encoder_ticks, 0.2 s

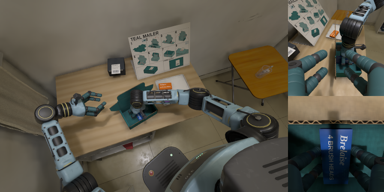R joints 51 12 -67 73 49 -90 -31, 492 -36 821, 0 0 -100, 10 99 0, 45, tips 18 -30 131, 19 31 131, -19 30 131, -19 -31 131. L joints 57 27 -29 62 101 -96 18, 568 120 1077, -11 -86 -50, -99 13 0, 30, tips 19 23 131, 19 -23 131, -19 -24 132, -19 23 131. Torso joints 736. Base. Camera 225 118 1701, 34 -26 -90, -62 -79 -1
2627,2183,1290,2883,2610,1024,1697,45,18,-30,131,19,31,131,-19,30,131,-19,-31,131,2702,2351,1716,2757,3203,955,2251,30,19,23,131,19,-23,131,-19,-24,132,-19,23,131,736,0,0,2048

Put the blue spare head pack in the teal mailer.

2626,2176,1288,2859,2606,1039,1687,30,18,-23,130,19,18,128,-19,18,128,-19,-19,129,2703,2350,1716,2754,3203,955,2249,30,19,23,131,19,-23,131,-19,-24,132,-19,23,131,736,0,0,2048
